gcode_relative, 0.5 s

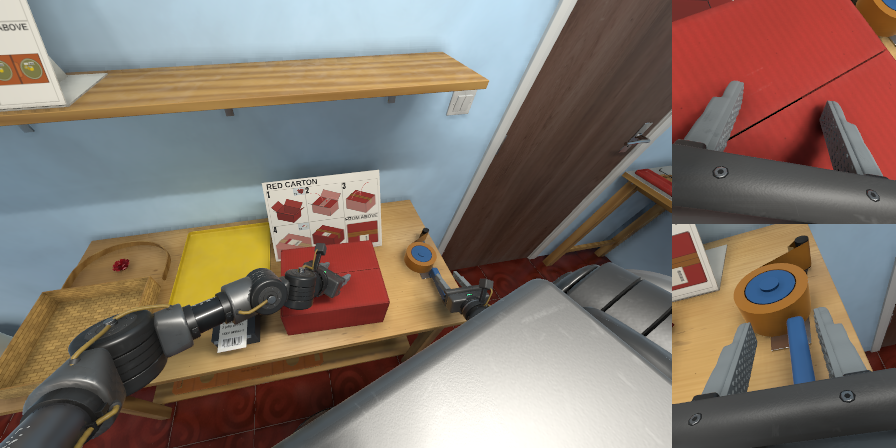R 321 -546 105, 89 -31 -34, -32 -95 0, 49. L 474 -226 160, 36 -65 -67, -87 -48 0, 65. Base. Head -28 48. Camera 119 -37 818, 59 -31 -74, -47 -88 0

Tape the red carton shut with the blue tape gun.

T1 G91 G1 X9.0 Y-9.8 Z-48.1 A0.0 B-0.1 C0.3 S48.9
